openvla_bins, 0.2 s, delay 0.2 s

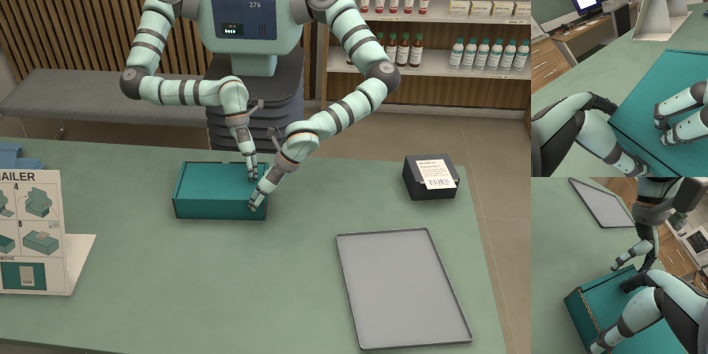R -46 -34 1359, 1 70 72, 28 69 -67, 81, tips 13 -11 103, 18 88 104, 4 89 105. L -14 45 1297, -25 44 86, 50 -71 50, 80, tips 13 7 103, 17 -83 106, 4 -89 105. Base. Camera 967, -4 -75 -67

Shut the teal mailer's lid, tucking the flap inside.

110 116 107 125 110 109 178 128 129 128 128 123 127 128 122 128 140 107 111 117 129 144 180 128 128 128 128 125 128 128 133 128 128 128 128
